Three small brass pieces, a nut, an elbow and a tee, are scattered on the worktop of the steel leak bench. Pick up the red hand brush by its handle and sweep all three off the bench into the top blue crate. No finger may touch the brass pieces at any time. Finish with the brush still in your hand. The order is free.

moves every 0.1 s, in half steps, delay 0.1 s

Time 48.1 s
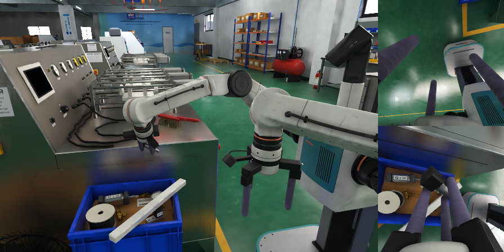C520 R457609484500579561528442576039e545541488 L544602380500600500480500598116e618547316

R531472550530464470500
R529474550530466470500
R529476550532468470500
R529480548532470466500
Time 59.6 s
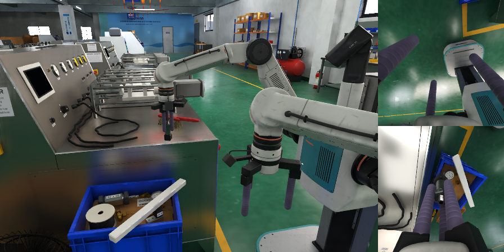C520 R472601504500600500599500489024e568516513 L544602381500600500480500598116e618547316

R460522439498436500500
R460528441500436500500
R462530441500436502500
R462530441498436502500
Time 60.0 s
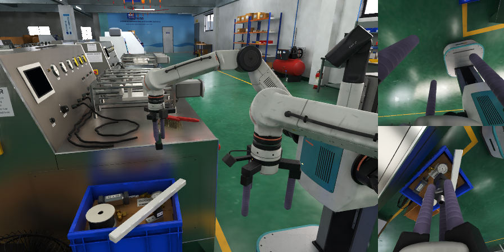C520 R463607490501600500593499538024e557524512 L544602381500600500480500598116e618547316

R462530441498436502500
R460530441500436502500
R460530439500436502500
R462536441500436502500
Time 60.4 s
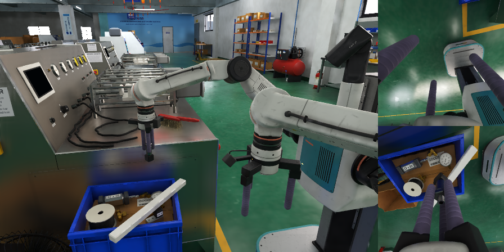C520 R453614477501600500563499578024e546536507 L544602381500600500480500598116e618547316

R463546444500438502500
R465560448498438502500
R467576450498438500500
R471588452500442502500
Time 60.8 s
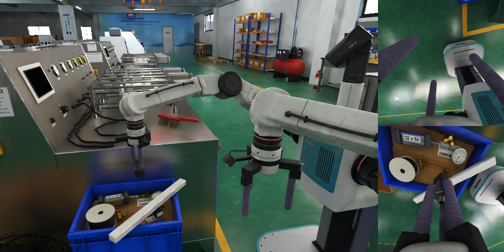C520 R445628465501600500520500598024e536553500 L544602380500600500480500598116e618547316

R473592454500444502500
R478588463500454502500
R487586479500470502500
R495572490498486502500
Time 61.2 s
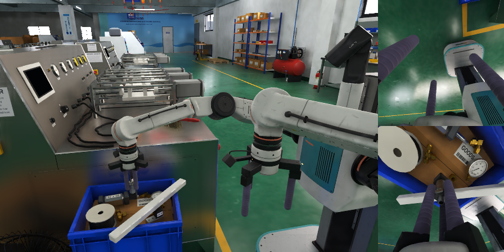C520 R440648457501600500486500599024e531571493 L544602380500600500480500598116e618547316

R498554498
R502536500
R504514502
hold
